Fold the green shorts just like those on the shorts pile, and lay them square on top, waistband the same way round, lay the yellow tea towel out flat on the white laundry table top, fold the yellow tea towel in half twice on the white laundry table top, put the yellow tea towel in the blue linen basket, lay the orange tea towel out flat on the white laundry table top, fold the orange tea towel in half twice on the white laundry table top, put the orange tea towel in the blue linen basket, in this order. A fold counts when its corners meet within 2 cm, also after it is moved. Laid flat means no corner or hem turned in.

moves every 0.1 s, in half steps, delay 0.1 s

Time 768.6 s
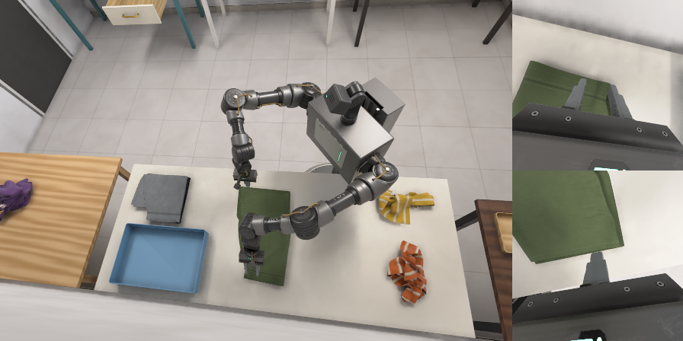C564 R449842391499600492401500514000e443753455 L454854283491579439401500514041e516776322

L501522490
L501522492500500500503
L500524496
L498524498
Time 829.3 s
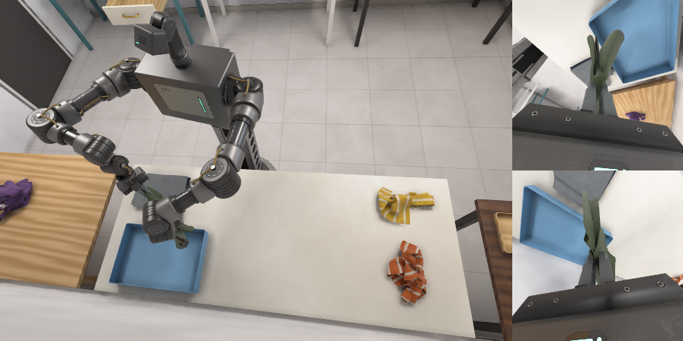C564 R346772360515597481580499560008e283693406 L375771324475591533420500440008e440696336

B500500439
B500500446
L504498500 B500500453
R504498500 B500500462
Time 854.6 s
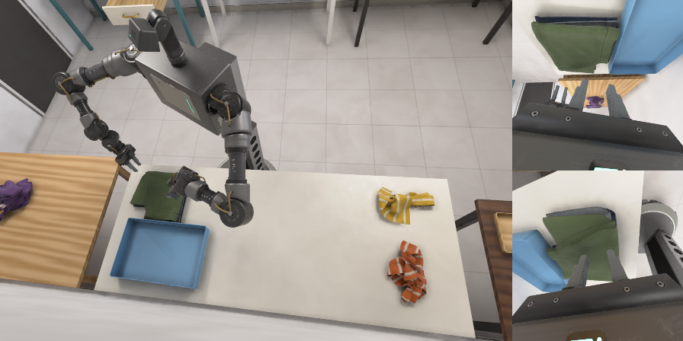C564 R298831418521594473513524596034e256728479 L366799366438579501477483404035e458736323

L547460463513490493500e549416485
L543462468512490495500e546424493
L538466476512490495500e540440498
R500500500 L532472481510492497500e538450502
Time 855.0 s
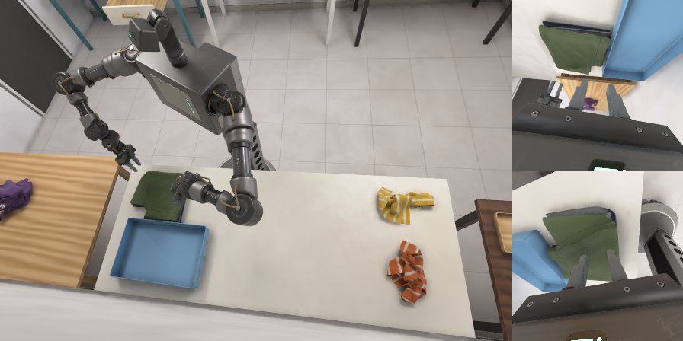C564 R298831418521594473513524596034e256728479 L376791358441581504484493402035e468720321

L525474485508492497500e530460501
L519480490508494497500e522468502
L514488495506496497500e514480501
L508494497e510490499
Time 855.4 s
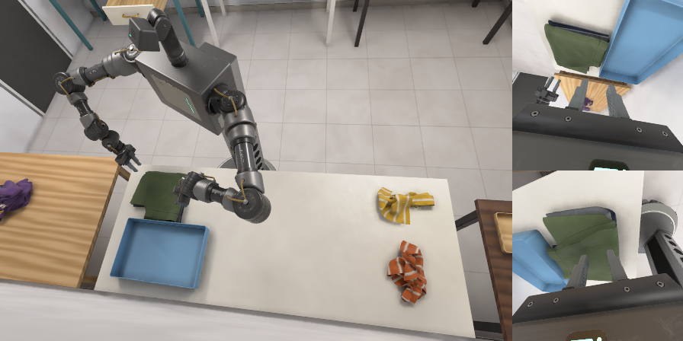C564 R298831418521594473513524596034e256729479 L381786355443582506489499401035e473713321

hold
hold
L500500500
hold
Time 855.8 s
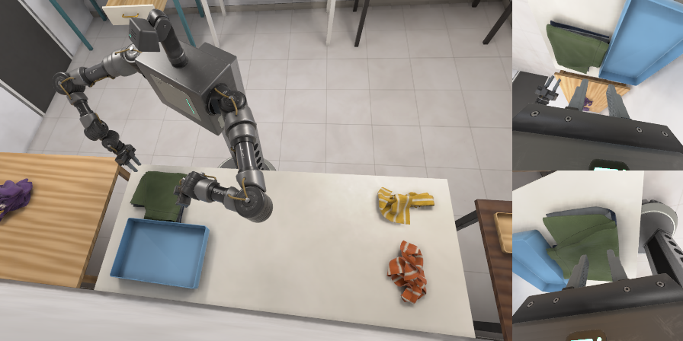C564 R298831418521594473513524596034e256728479 L382785355443582506489500401035e474713321

L500500500
L500502500
Re498504504 L500506500e502506500
R500498500e498506504 L500510500e502510500
Re498506504 L500516500e500516500
Re496506504 L500518500e500518500
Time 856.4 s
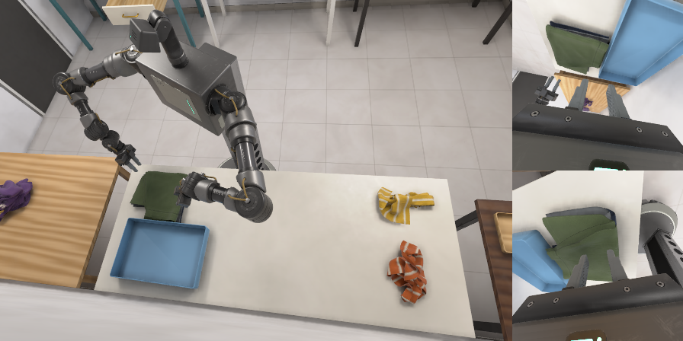C564 R298831418521594473513524596034e256729480 L382787355443582506489500401035e474715321

Re496508504 L500524500e500524500
Re496510504 L500526500e502526500
Re497510506 L500528500e502530500
Re497512506 L502532500e502532500
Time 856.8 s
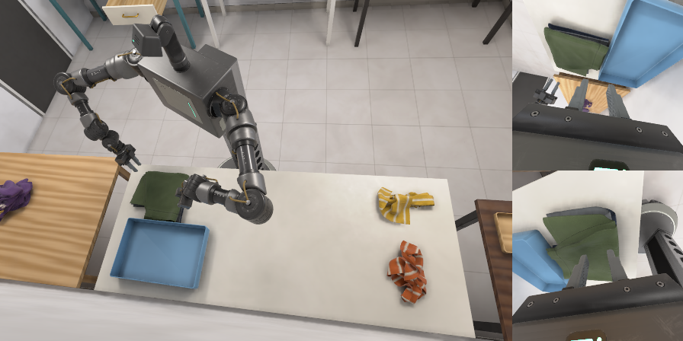C564 R298831418521594473513524596034e256731481 L381792355443582506489500401035e474721321

Re497512506 L500536500e500538500
Re497512506 L500538500e500538500
Re497512506 L500542500e500540500
Re497512506 L500542500e500540500
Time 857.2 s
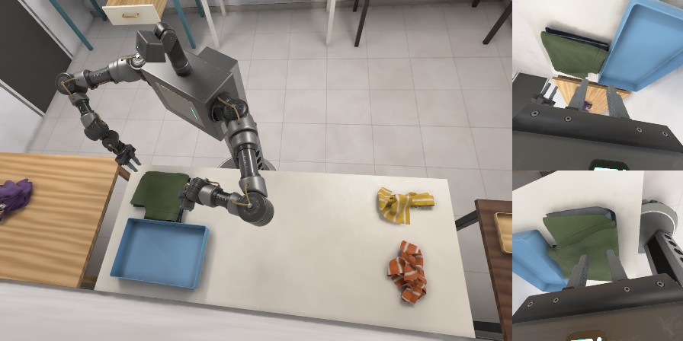C564 R298831418521594473513524596034e255734482 L382800355443582506489500401035e474729321

Re497514506 L500542502e500542500
Re497516506 L500542502e500542500
Re499516508 L500544500e500544500
Re499512506 L500536500e500538500
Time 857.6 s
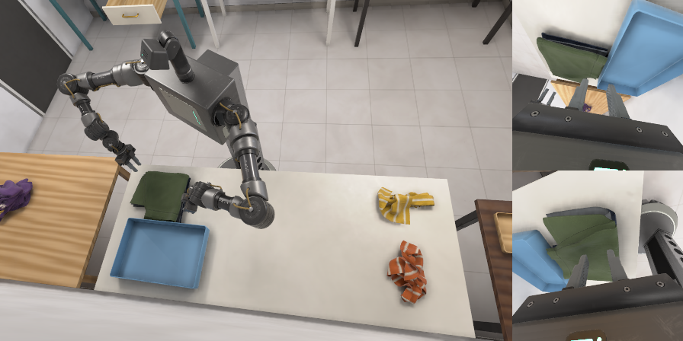C564 R298831418521594473513524596034e254737484 L382809355443582506489500401035e474738321

Re499514506 L500538500e500540500
Re499516508 L500542500e500542500
Re501514506 L500536500e500536500
Re501514506 L500536500e500536500
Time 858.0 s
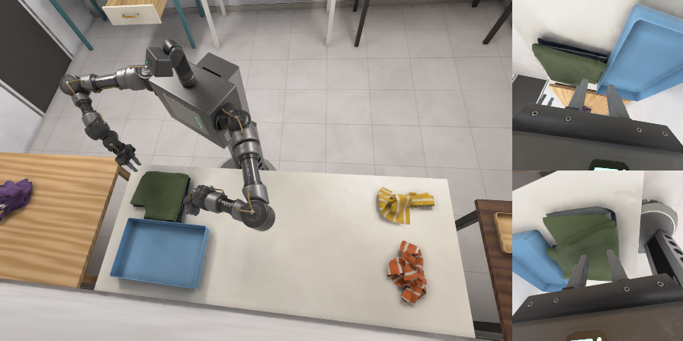C564 R298831418521594473513524596034e254740485 L381818355443582506489500401035e474746321

Re501516508 L502540502e502540500
Re501518508 L500542500e500542500
Re501518508 L500538500e500540500
Re503516506 L500536500e500536500
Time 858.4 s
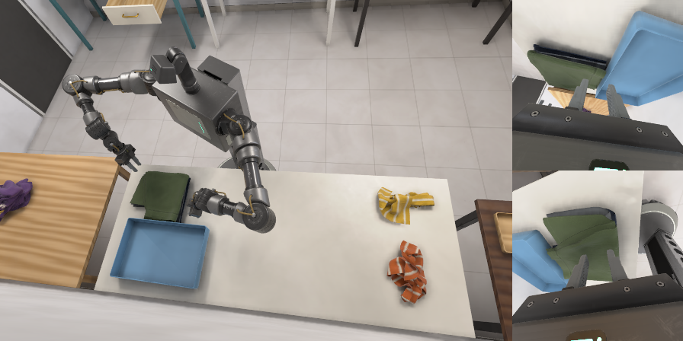C564 R298831418521594473513524596034e255744487 L382826355443582506489500401035e474755321

Re503516508 L500534500e500536500
Re503516508 L500532500e500532500
Re503514506 L500528500e500528500
L500524500e500526500
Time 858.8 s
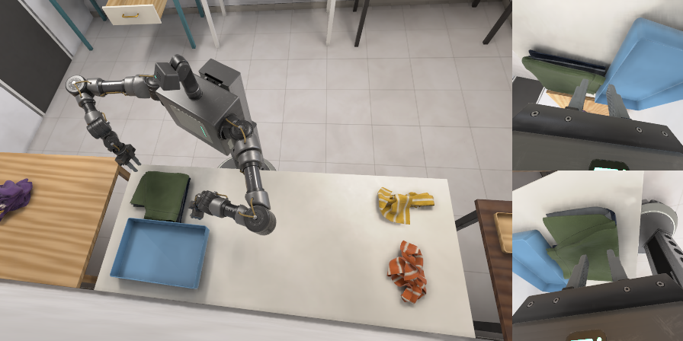C564 R298831418521594473513524596034e255747488 L382833355443582506489500401035e474761321

R500502500e500508502 L500520500e502520500
Re500508502 L500516500e502516500
Re500506502 L502514500e500512500
hold
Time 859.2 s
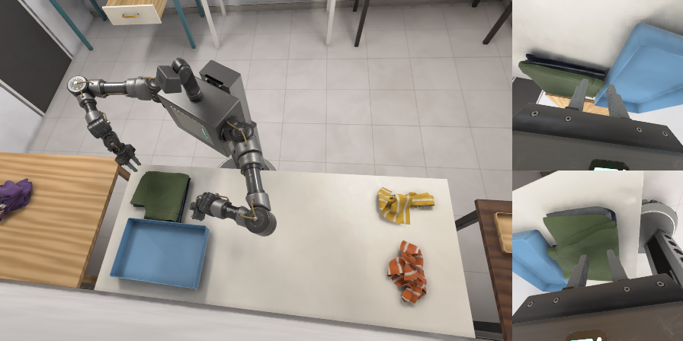C564 R298831418521594473513524596034e255749488 L381837355443582506489500401035e474765321

L500504500
hold
hold
hold
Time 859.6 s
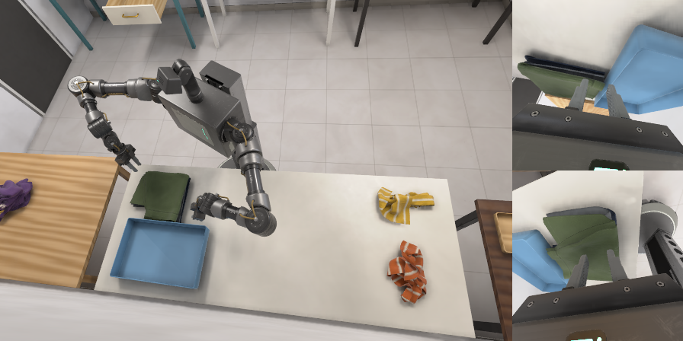C564 R298831418521594473513524596034e255749488 L382838355443582506489500401035e474765321

R499502488500498498500 L500500500500500502500
R497502472502498496492 L500500500500500502492
R495500454505500493500 L500502498500500504500
R494500442507500491486 L498504496501500506486
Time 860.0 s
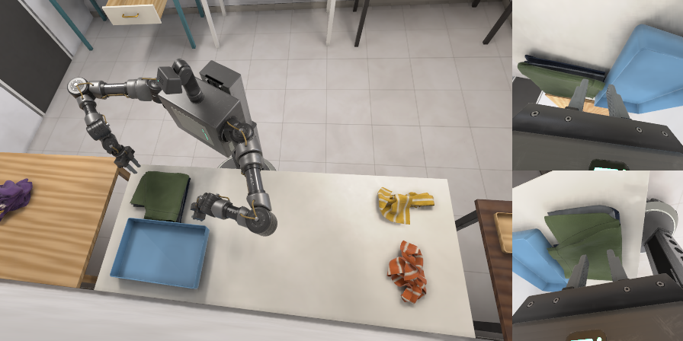C564 R298831413524594475513522597034e256749484 L381838355442581506489500401027e475766322

R494502436507498489500 L498506496501500506500
R494504436505498489479 L498506496501500506493
R492502439505500491500 L498508496501500506500
R492502439507500491487 L498510496501500506495
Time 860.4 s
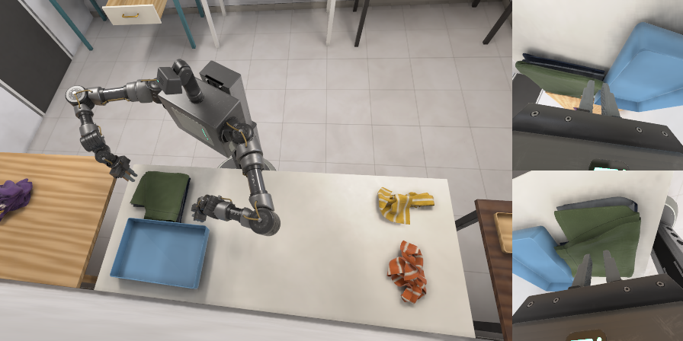C564 R296831400531593480514517598013e257749471 L381839354438578506489500401014e478769323

R494504436507498489500e519498432 L498512496501500506500
R494506436507498489492 L497512494501500508493
R494506438507500489500 L497512494501500508500
R494506438505500489500 L498512496501500506500
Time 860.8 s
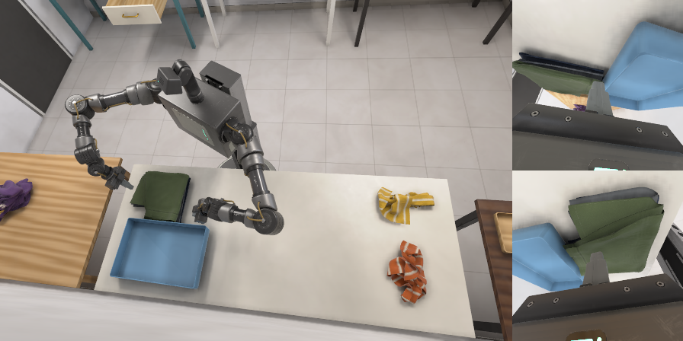C564 R295832386539591485514510599000e262750457 L380842353435575507489500401000e482773324

R494512440505498489500 L498516496
R494516440505498487500 L495518494
R496524442503498488500 L495520492
R498530444503498490500 L495520492
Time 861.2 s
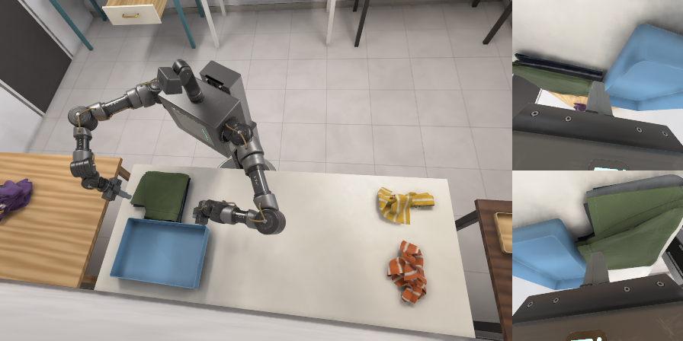C564 R294836374547588489513505599000e268754442 L379845352434575507489500401000e482776324

R499536448503496490500 L497522494
R499540452503496488500 L497526494
R498548460503498488500 L497528494
R499552466503498490500 L497530494
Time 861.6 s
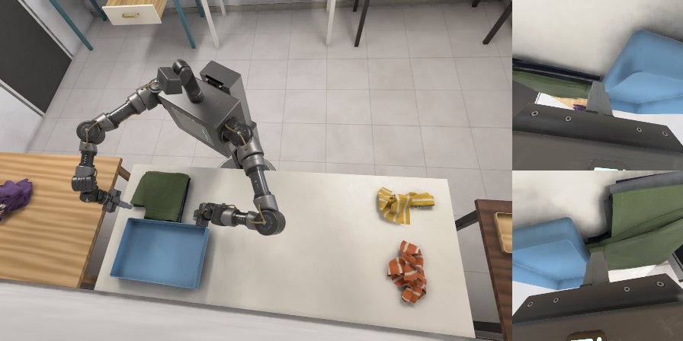C564 R293844364555583493511502599000e278762427 L379851350434575507489500401000e481780325

R498558476 L497534494
R498558484500500498500 L499534494
R499552492 L500528496
R500538498 L500520498
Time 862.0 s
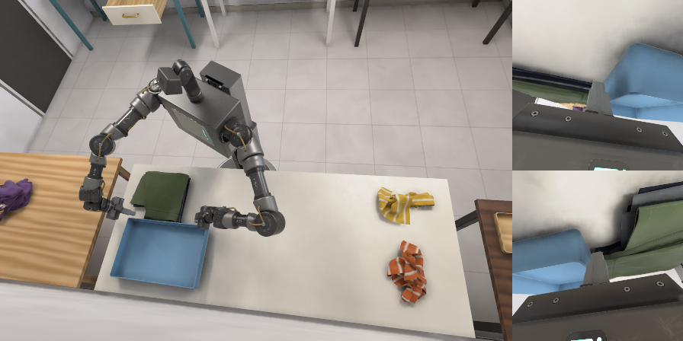C564 R293856360558582494510500600000e287772419 L378857349434575507489500401000e481784325

R498520500
hold
L500500500
R500500500
L500500498
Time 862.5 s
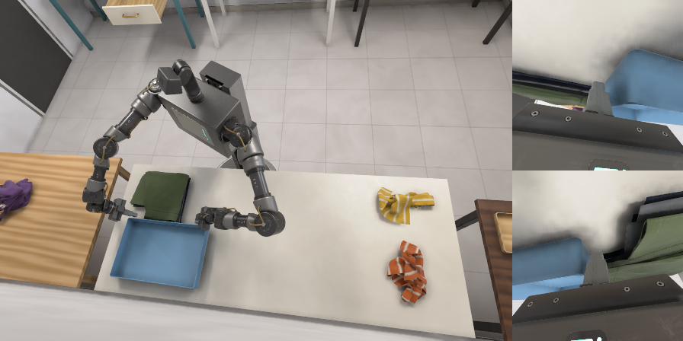C564 R293858360557582494510501599000e288774419 L378859349434575507489500401000e481785326

R500500496 L500498496
R499500490 L499498492
R498502482 L499500486
R496502478 L498500482
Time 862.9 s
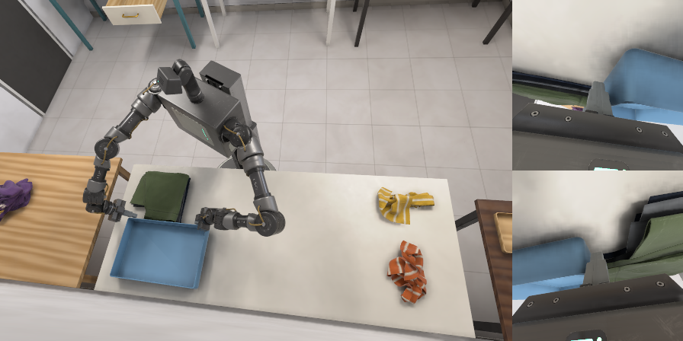C564 R293859358557582494510500599000e290776417 L378859347434575507489500401000e481785326

R498500476 L498500480
R498500476 L498500480500500502500e500492498
R496502476500502502500 L498500482
R496500478 L498500484
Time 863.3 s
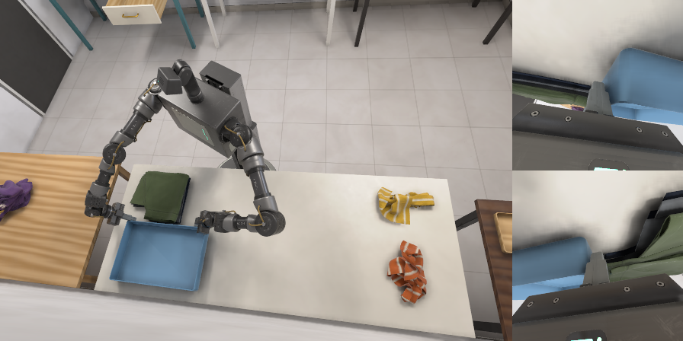C564 R292859353557582494511500599000e297781413 L378859344433574507489500401000e481783325

R499498486
R500498496 L500498500
R500498504 L501496508
R501498510 L501496510
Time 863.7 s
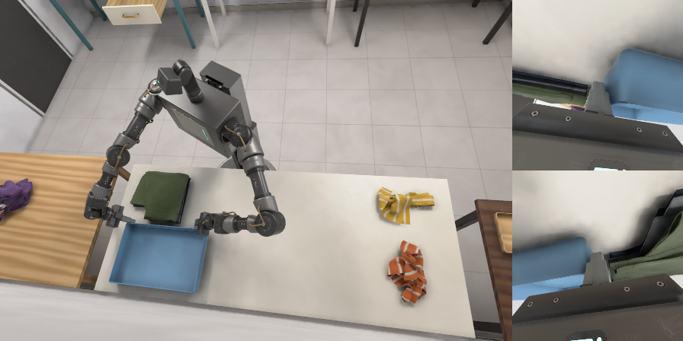C564 R292858351557582494511500599000e298782412 L378858343433574507489500401000e481783325

R501498508 L501498508
hold
hold
hold
R499488506502500498500 L503490506
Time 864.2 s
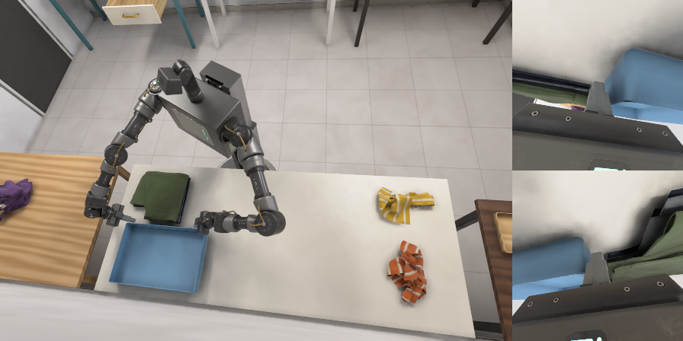C564 R292858352557582493511500599000e297781413 L378858344433574507489500401000e481783325

R497476512501500494500 L507476509
R496462520499500492500 L512460515
R497456528499500490500e466460519 L516450521
R493456535499500488500 L518446522500500498500
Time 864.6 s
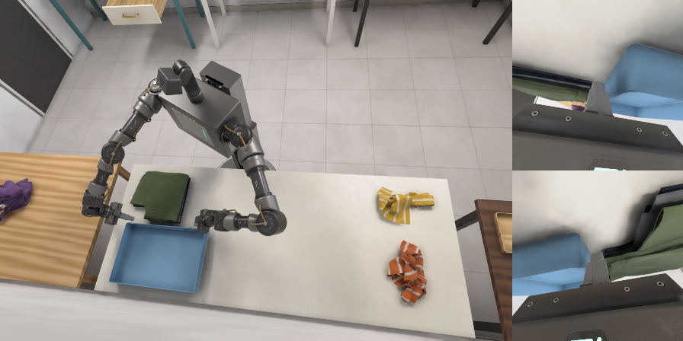C564 R291853355560580493511500599000e292774415 L380852346433574507489500401000e484779325

R494466539499498486500 L520448522500500498510
R494478543498498480500 L524452520497502492508
R496492545497500474500 L526458520495506488513
R497500549499500468500 L528462519494510484500
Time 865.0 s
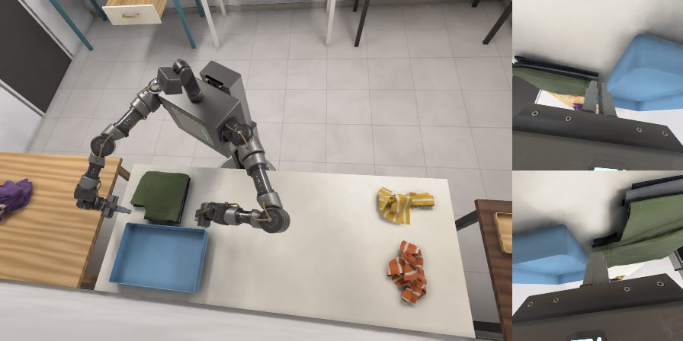C564 R290846364569572493511500599000e283771423 L385842350436576507489499401009e486772325

R495502553497500466500 L530466517494510480510
R495504555497500466500 L534468515492510479500
R498506557497500468500 L538470514492510479507
R500510558497500468500 L537474512492510481500
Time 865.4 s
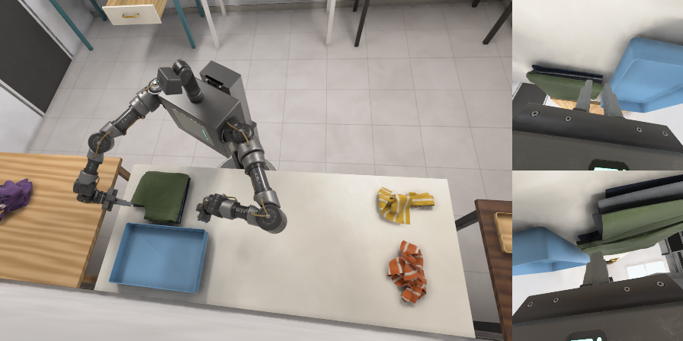C564 R290847374584553491511500599000e277778430 L391834354447584506481496402027e483762324

R500510556497500470500 L535480513492510483503e478444498
R498510544498500478500 L526488516495510486500e472414501
R499508530499500486500 L519492506497506490500e467384511
R500506518499500490500 L516494496497500494500e477404514
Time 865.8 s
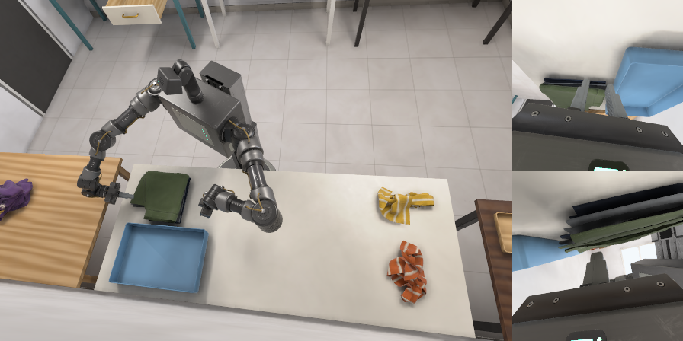C564 R289849385592537490511500599000e273784437 L398831356456590506474493404030e478745324

Le493456509
hold
hold
hold
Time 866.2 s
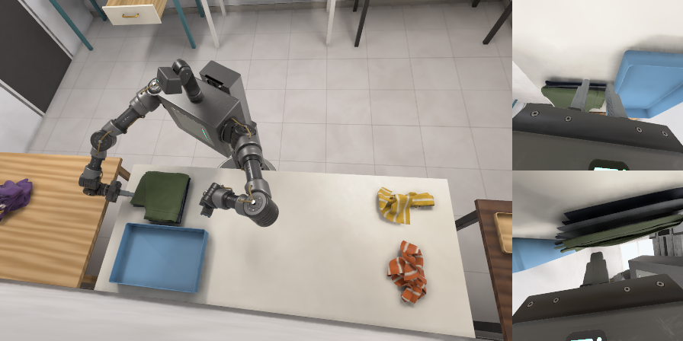C564 R289850386594534490511500599000e273785437 L399830356458591504475493404030e477739325

R496498498500500496500
R493496495499500490500
R493496493499500486500
R495494490498500484500e519540492
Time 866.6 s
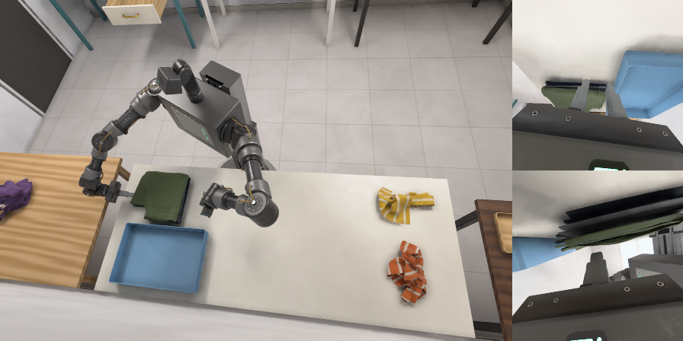C564 R288849386595530490511500599000e276789435 L399830356458591504474493404030e477739325

R493494491498500482500e522546496
R493494493498500482500e531554491
R493494493498502484500e530554495
R493494493497504486500e517546508
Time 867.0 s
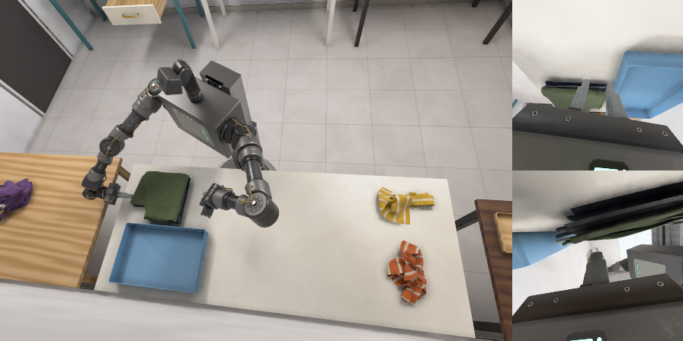C564 R287848384598518490510499599000e281799434 L399830356458591505474493404030e477739326

R492496497497504490500e507532513
Re503516510
hold
hold
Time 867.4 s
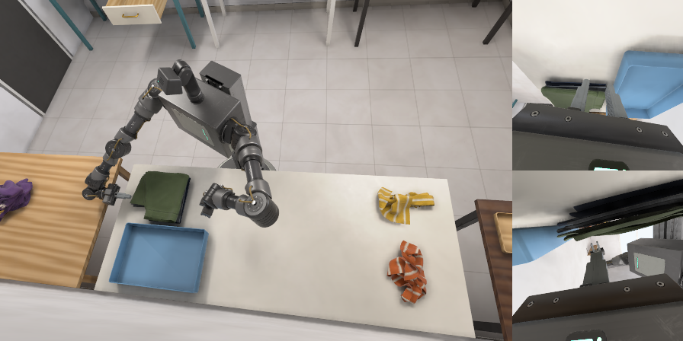C564 R286847383598512488512500599000e282804436 L399830356458591505474493404030e477739326

hold
hold
R503500508502498498500 L500500500
R504500518502496498500e471486527
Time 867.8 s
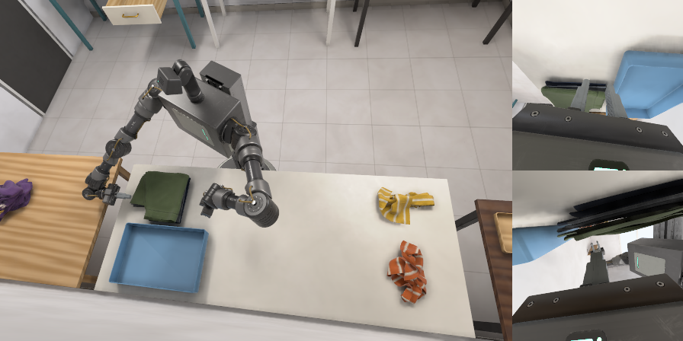C564 R286847383599512488512500599000e282803436 L399830356458591505474493404030e477739326

R505500530500496500500e445472552
R504498540
R504498544500498502500
R504500544
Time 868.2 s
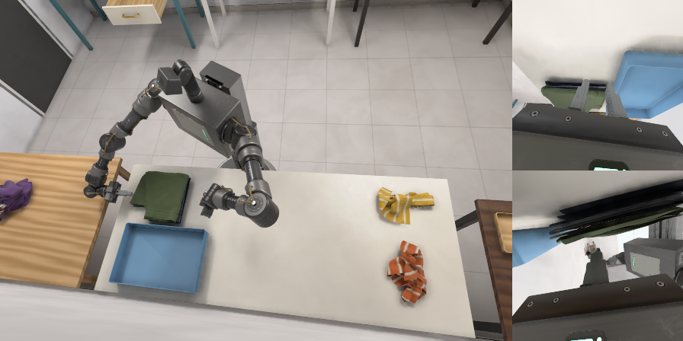C564 R287847390599512490510500600000e271796448 L399830356458591505474493404030e477739325

R503500534
R503500526
hold
R500500504
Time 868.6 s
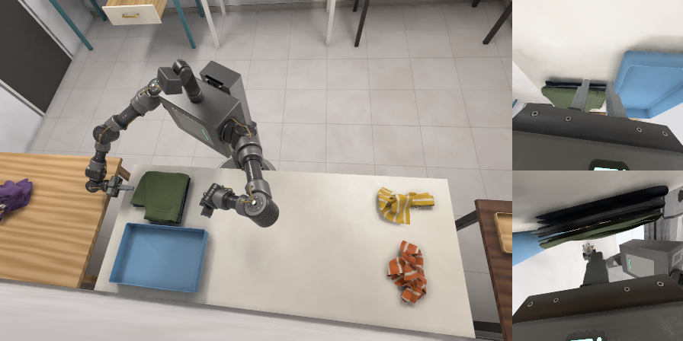C564 R288847396599512491509499600000e267793454 L399830356458591505474493404030e477739325

R500500500500498500500
hold
hold
R502488502501500508510
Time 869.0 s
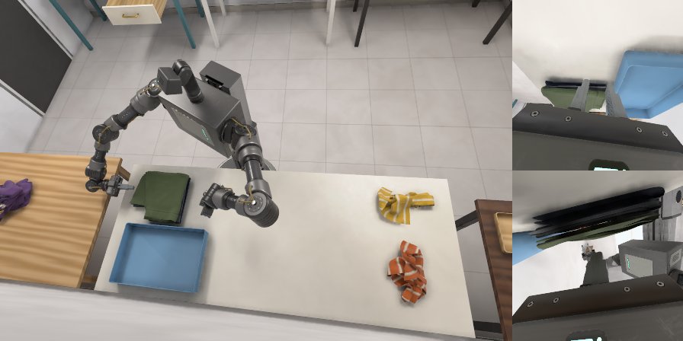C564 R288847396599512492509500600000e267793453 L399830356458591505474493404030e477739325

R502476502502502516500
R504460502503502526500
R508454503503502534507
R508452503502502536500
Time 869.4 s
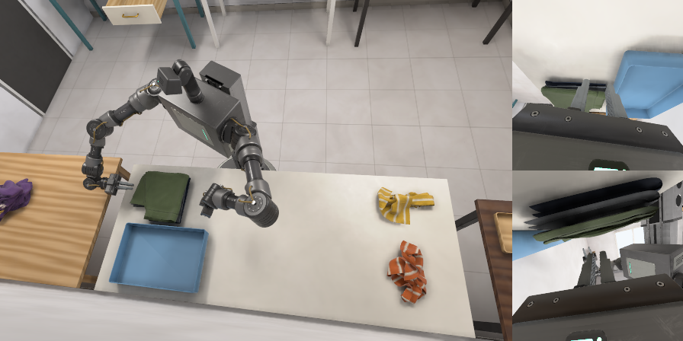C564 R289842397596526491510499600016e261776458 L399830356458591505474493404030e477739325

R511454505502500536504
R511460505502498536500
R511466505502496536503e506402501
R512468503498492536500e512414499
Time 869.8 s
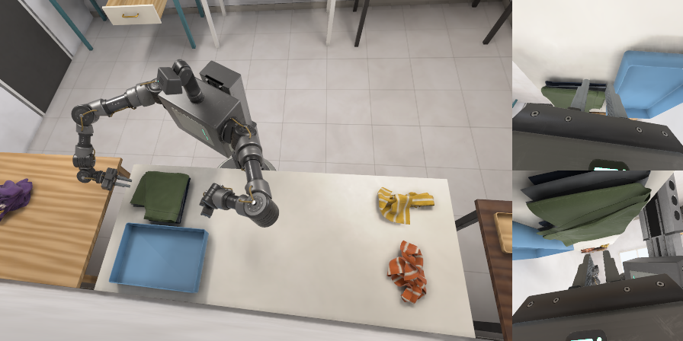C564 R291833397586550491510501600024e260753460 L399830356458591505474493404030e477739325

R513470505495490535503e516424496
R515470505495488535500e516428500
R515472505497488534503e518434498
R517474504497488534500e520440498
